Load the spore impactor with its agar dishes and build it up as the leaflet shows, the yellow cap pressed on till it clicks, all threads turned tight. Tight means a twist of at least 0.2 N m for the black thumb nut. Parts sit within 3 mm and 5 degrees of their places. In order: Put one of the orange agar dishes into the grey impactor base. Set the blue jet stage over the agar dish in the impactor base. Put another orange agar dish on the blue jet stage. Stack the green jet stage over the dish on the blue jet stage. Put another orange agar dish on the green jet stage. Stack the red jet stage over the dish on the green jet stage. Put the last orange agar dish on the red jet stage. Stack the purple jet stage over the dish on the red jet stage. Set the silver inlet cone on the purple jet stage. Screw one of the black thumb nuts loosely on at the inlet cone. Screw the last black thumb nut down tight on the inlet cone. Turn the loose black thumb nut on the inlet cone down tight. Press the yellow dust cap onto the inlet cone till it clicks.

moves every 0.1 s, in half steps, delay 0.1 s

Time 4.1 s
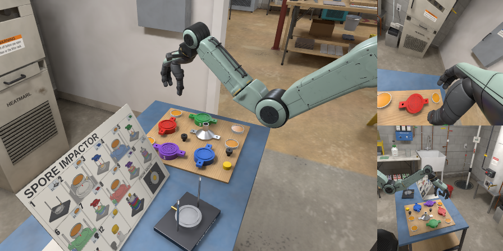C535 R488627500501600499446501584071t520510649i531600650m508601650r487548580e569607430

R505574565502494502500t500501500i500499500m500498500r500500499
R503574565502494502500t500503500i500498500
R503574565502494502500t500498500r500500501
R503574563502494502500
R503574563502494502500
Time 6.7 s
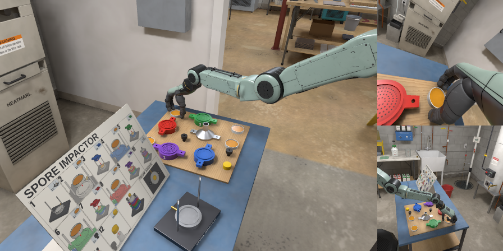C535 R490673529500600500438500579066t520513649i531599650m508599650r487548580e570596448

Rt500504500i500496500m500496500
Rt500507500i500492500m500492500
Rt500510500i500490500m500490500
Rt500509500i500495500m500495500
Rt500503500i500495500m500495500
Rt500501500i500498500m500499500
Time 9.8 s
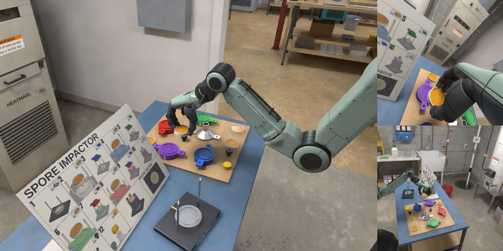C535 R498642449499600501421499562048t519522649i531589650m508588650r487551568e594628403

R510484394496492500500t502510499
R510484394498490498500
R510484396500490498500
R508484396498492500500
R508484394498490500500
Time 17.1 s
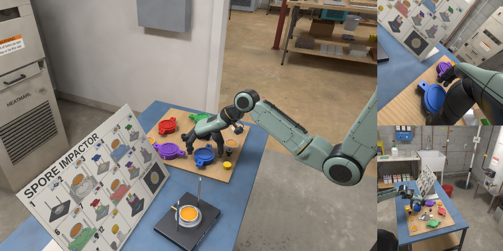C535 R520670451500600500403500523091t520501649i531611650m508611649r487548580e616633397

R500510500
hold
hold
hold
Rt500505500i500496500m500496500
Rt500508500i500493500m500493500
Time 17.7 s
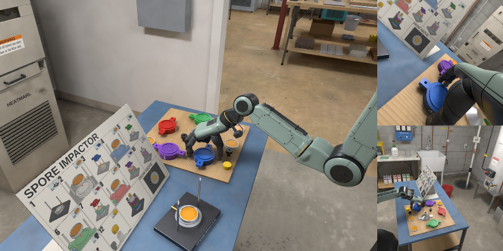C535 R520673451500600500403500523091t520501649i531611650m508611649r487548580e616633397

Rt500511500i500490500m500490500
Rt500511500i500490500m500489500
Rt500505500i500495500m500495500
Rt500506500i499498500m500499500
Rt501519499i499493500m500494499r500500497
Rt502531496i499486499m500488498r500500496
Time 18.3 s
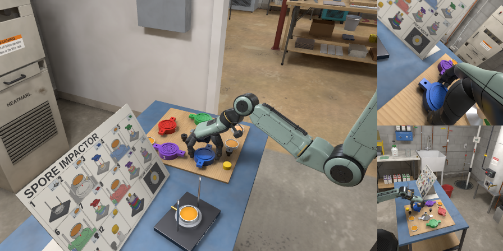C535 R520673451500600500403500523074t520509649i531603650m508602650r487548580e616633397

R500492500t502533495i499484499m500485497
R498480498t502534495i499481499m500483497r500500496
R493462487
R485448470500502500500r500500497
R475440451500506500500r500501497
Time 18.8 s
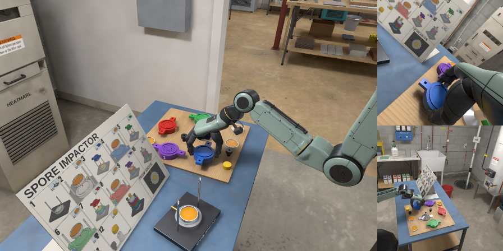C535 R519667449500600500403500523071t519511649i532602650m508601650r487548573e616633397

R465438432500508500500
R458438423500508500500i498482498r500501497
R457438421498508500500
R461440419498508500500r500501497
R463442417500508500500
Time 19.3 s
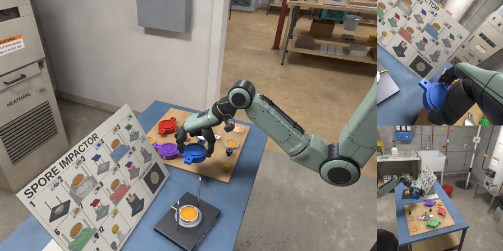C535 R509650430500600500405500530071t519511649i531602650m508601650r487550569e611632396

R467444414500508500500
R472446410498508500500t503534495r500502499
R480452405498508500500
R491458402498508500500
R501464400498508500500
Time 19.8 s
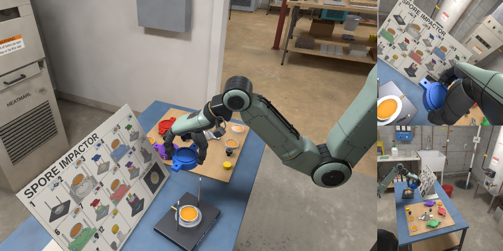C535 R502636405500600501408500538071t520511649i531602650m508601650r487552567e601630393

R511472399500508500500
R516492411500508500500
R516518433498506500500
R510534461
R506536485
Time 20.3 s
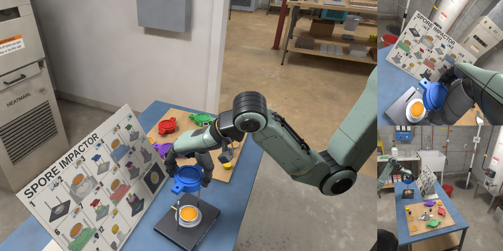C535 R505634382500600501411499545071t520511649i531602650m508601650r487552567e599630386

R500524498
R500510500
hold
hold
hold
R500500502500502500500
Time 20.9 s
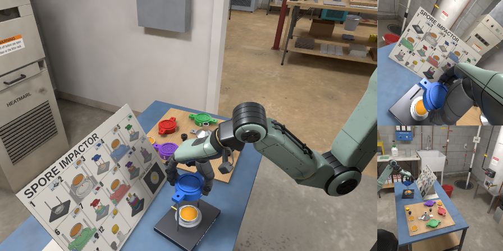C535 R505639381500600500411500545071t520511649i531602650m508601650r487552567e603631386

R502502502500504500500
R502506500
R500510500
R500512500
R500514500
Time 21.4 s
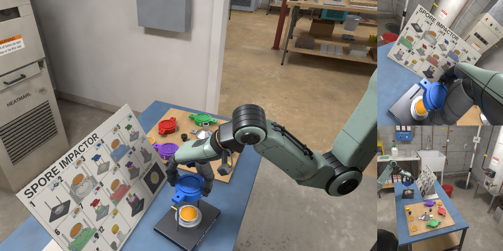C535 R505640381500600500411500546071t520511649i531602650m508601650r487552567e604631386

R500514500
R500512500
R500510500
R500508500
hold
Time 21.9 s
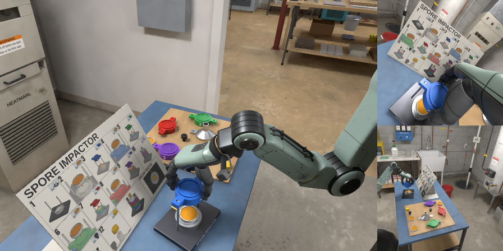C535 R505644381500600500411500546071t520511649i531602650m508601650r487552567e606631387

hold
hold
R502508500
R502520500
R500536500
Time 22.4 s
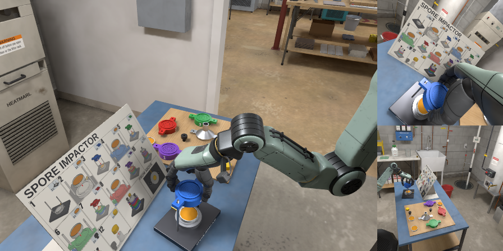C535 R505646381500600500411500546071t520511649i531602650m508601650r487552567e607632387

R500550500
R502562500
R502562500
R500554500
R500544500t504534495
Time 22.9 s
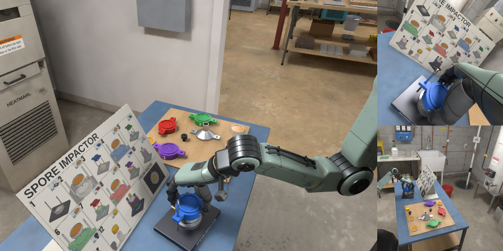C535 R505661381500600500411500546071t520511649i531602650m508601650r487552567e613633388

R500532500
R502520500
R502508500
hold
hold
R500504500t502526497i498487499m500488498
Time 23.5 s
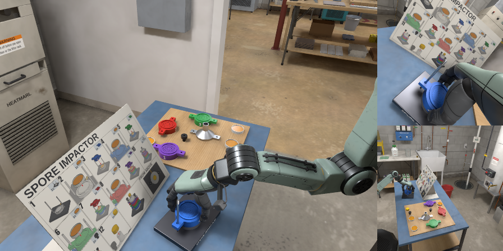C535 R505667381500600500411500546071t521511649i531602650m508601650r487552567e615633389

Rt501509500i499495500m500496500
Rt500499500i500501500m500501500
hold
Ri500501500m500501500
Rt501500500i500501500m500501500
Rt500498500i500503500m500503500
